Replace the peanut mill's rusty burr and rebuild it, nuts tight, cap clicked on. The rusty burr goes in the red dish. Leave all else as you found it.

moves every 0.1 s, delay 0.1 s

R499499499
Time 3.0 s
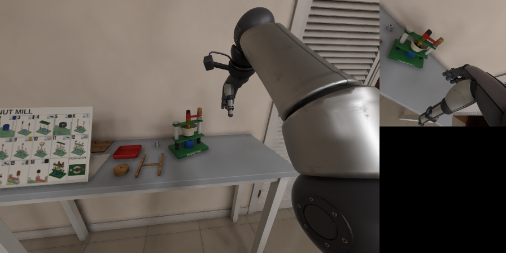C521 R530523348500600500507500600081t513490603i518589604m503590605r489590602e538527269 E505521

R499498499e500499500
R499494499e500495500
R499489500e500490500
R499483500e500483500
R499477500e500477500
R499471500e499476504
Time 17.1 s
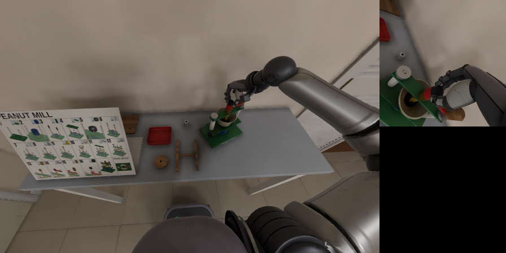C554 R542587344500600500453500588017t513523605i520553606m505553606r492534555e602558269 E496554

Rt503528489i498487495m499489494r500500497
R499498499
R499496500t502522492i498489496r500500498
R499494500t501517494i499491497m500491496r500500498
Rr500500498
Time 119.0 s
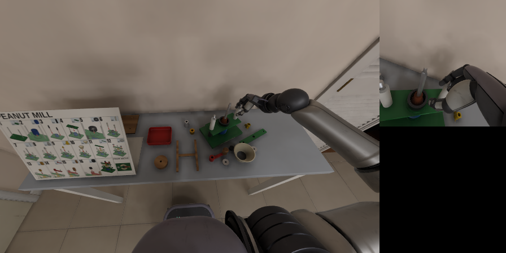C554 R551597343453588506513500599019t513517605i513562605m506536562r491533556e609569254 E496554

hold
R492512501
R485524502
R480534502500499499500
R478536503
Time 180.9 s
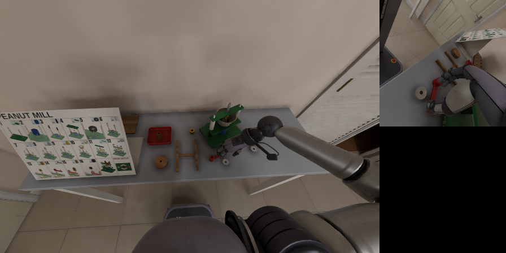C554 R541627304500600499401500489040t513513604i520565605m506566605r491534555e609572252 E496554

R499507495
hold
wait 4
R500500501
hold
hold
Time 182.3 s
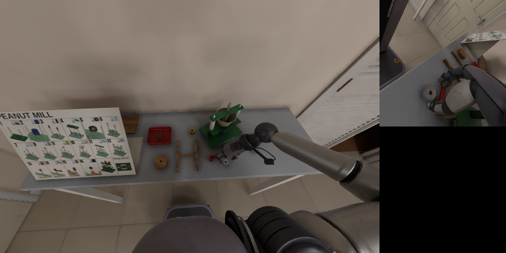C554 R541634302500600500401500486040t513513604i520565605m506566605r491534555e609573253 E496554

R499517500
hold
hold
hold
hold
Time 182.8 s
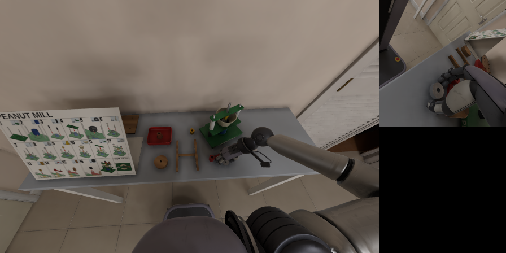C554 R541640302500600500401500486040t513513604i520565605m506566605r491534555e609572255 E496554

Rt500504500i500496500m500496500
Rt500505500i500495500m500495500
Ri500495500
Rt500504500i500495500m500495500
Rt500503500i500495500m500495500
Rt500503500i500495500m500495500
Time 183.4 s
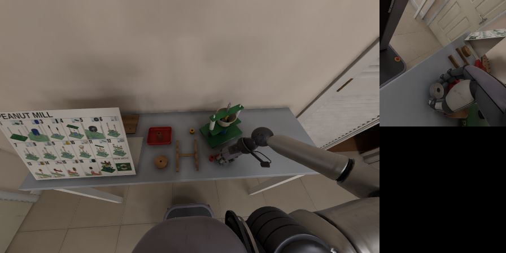C554 R541640302500600500401500486029t513518604i520559605m506560605r491534555e609572255 E496554

Rt500503500i500494500m500495500
Rt500499500i500500499m500495500
Rm500498500
Rt500507499i499496499m500498499
Rt501515497i499492499m499497498r500500498
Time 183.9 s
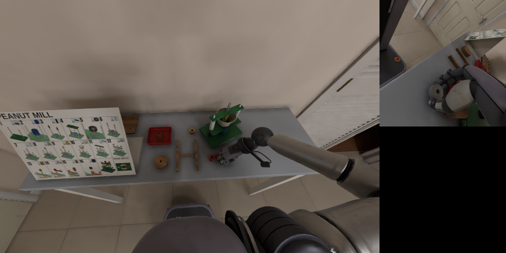C554 R541639302500600500401500486026t513517604i520557605m506554605r491534555e609572255 E496554

Rt501511498i499494499
R499498500t501511498i499494499r500500498
R499493500t501511497i499493498m500495498r500500498
R499485502500499500500t501512497r500500498
R497473505500497500500t501513497i499492498m500494498r500500498
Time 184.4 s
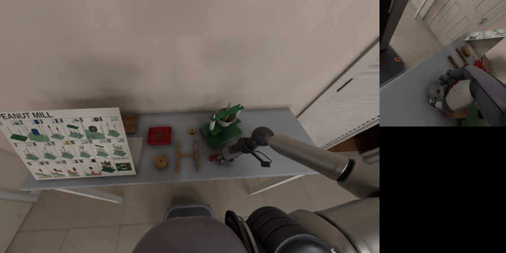C554 R541639302500600500401500486023t513520604i520555605m505555605r491534552e609572254 E496554

R495462509500493500500r500500498
R492454516500487500500r500500498
R489449522500481500500t501514497i499492498m500494498r500501498
R487447527500476500500t501516496i499491497m500493497r500501498e482467543
R485447530500475500500t501517496r500501498
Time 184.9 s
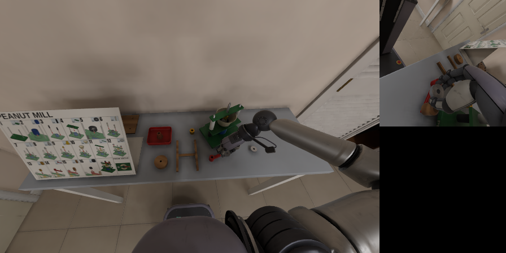C554 R539623308500600500404500472022t513520604i520554605m505555605r491534549e607567259 E496554

R483448532500474500500
R482449533500474500500r500501499
R482450535500474500500
R481452536500474500500
R481454538500474500500
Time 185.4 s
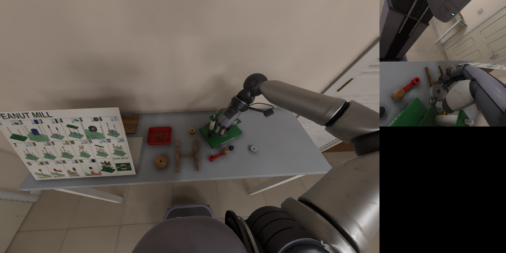C554 R534603321500600500419500441022t512520604i521554605m505554605r491536547e596554277 E496554

R480458539500475500500
R481471536500480500500
R483486531500486500500
R489500521500492500500
R494506511
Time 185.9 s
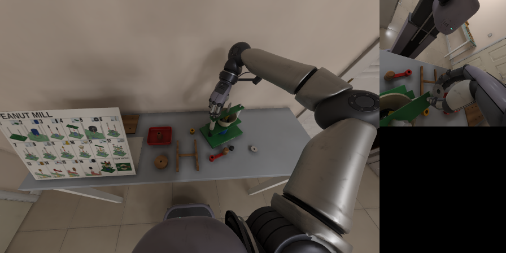C554 R527591335500600500439500420022t512520604i521554605m505554605r491536547e578546292 E496554

R497506504
hold
R499501499
Rt502517495i498491497m500493498
hold
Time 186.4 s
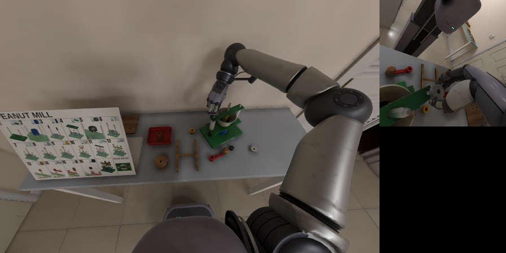C554 R526593337500600500441500419022t512520604i521554605m505554605r491536547e575547295 E496554

hold
hold
hold
R499499498
hold
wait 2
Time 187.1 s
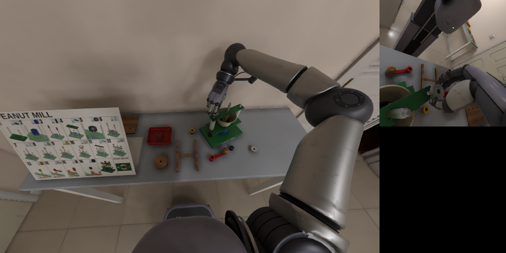C554 R526593336500600500441500419022t512520604i521554605m505555605r491536547e575547295 E496554

hold
R499499498
R499500497
R499502497
R499504497
R499506498
R499507499
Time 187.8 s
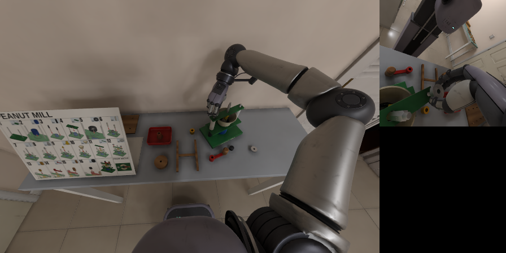C554 R526594336500600500441500419022t512520604i521554605m505555605r491536547e576547294 E496554

R499507499t503516496i498490497
R499507499
R499506499
R499504499
R499502499
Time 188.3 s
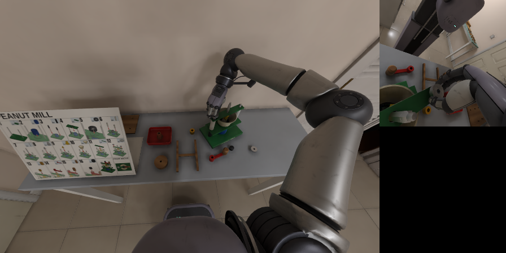C554 R526597336500600500441500419022t513520604i520554605m505554605r491536547e576548295 E496554

hold
hold
R499500499500523500500
R499500500500546500500t500517496i498490497e532501476
R500500500501565500500
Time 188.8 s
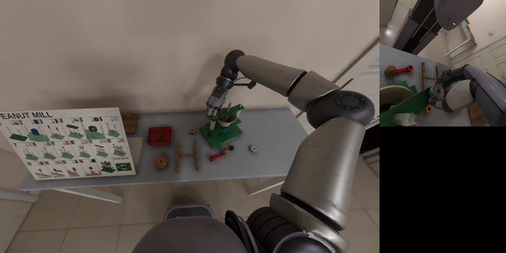C554 R526597336500600500433500425022t513520604i520554605m505554605r491536547e577548294 E496554

R500500500500573500500
R500500500500576500500
R499500500500577501500
R499500500501575501500t504516496e523484457
R499500500501572502500
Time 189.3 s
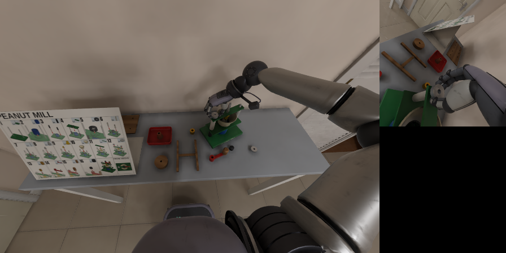C554 R526598336502600500401502514022t511521604i520554605m505555605r491536547e592546279 E496554

R499500500501554502500e500471473
R500499499501533502500
hold
hold
hold
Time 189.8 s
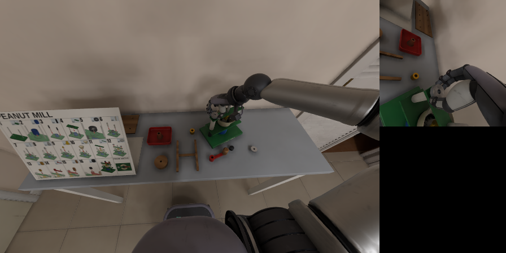C554 R526597336500600500424500566022t512521604i520554605m505555605r491536547e594538269 E496554

hold
R499500499t502513497i498490497m500493498
Rt501506499i499496499m500497499
Rt500499500i500501500m500501500
Rt500498500i500502500m500502500
Rt500497500i500503500m500503500
Rt500496500i500504500m500504500
Rt501494500i500509500m500507500r500499503
Rt501496500i500507500r500499504
